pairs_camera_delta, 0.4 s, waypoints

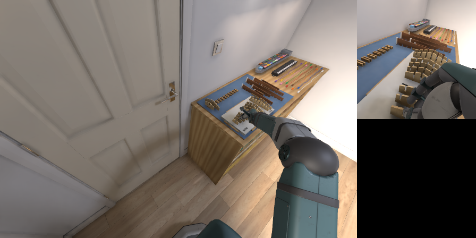R 406 -11 887, -30 25 92, 78 -49 39, 7, tips 15 36 124, 22 58 125, 4 58 126. Base. Head 52 49. Camera 1562, 0 -66 -75

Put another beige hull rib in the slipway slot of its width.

position x=-62 y=-41 z=+6 rotation rx=+0.0 ry=-4.2 rz=+2.8 grip=+7 thumb thumb_x=+0 thumb_y=-4 thumb_z=+0 index index_x=+0 index_y=+3 index_z=+0 middle middle_x=+0 middle_y=+3 middle_z=-1 | base forward=+0 left=+0 turn_left=+0.0
